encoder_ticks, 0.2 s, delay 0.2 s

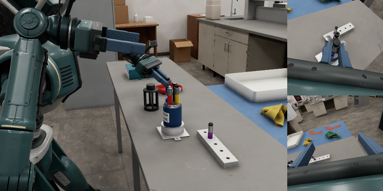R joints 15 66 55 140 -103 90 31, 347 -381 450, 98 4 -20, 3 -100 -3, 110. L joints 88 54 -88 129 -132 50 52, 480 78 213, 65 -51 -56, -62 -79 0, 16. Torso joints 406. Base. Camera 316 -991 553, 6 94 -34, 100 -8 -4
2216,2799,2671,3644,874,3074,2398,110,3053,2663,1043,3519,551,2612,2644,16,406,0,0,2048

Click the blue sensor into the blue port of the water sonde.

2215,2797,2671,3645,873,3074,2398,110,3042,2664,1043,3520,535,2606,2652,0,406,0,0,2048
